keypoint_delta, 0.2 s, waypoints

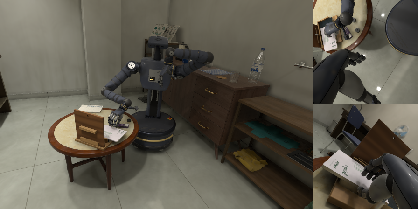R -246 675 1081, -20 83 -53, -29 -56 -77, 26, tips 15 26 124, 21 67 125, 3 67 125, -13 68 122, -27 70 109. L 124 373 1282, 53 85 0, 85 -53 1, 96, tips 15 12 123, 21 -106 124, 4 -106 125, -13 -107 122, -28 -104 102. Base. Camera 1199, 4 41 91, 100 -9 0

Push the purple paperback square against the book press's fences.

R499499498t500500500i500500501m500500500r500500500 B500500500
